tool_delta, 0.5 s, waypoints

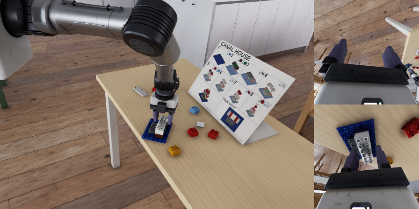R 51 574 756, 2 100 0, 96 -2 -28, 46. L -707 340 1242, 7 100 7, 100 -7 0, 94. Base. Camera 640, 3 56 83, 100 -5 0

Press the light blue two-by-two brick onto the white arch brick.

R579542487483516532500 L500500500
